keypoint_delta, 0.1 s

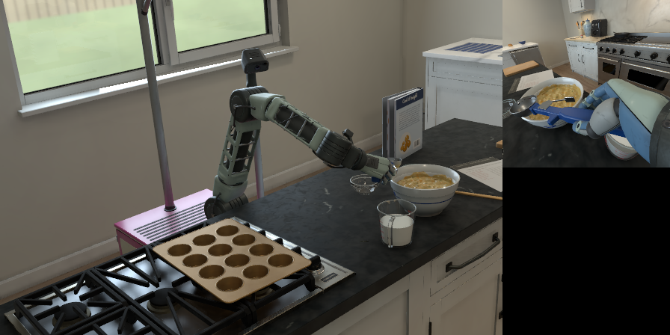R 342 707 1731, 29 70 65, 92 -1 -40, 19, tips 12 21 105, 18 52 106, 4 53 105, -10 48 101, -23 48 92. Camera 1780, -3 36 93, 100 8 0

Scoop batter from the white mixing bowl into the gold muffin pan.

R540509510538496488508496493t503521494i499487495m500494498r500501500l500500500
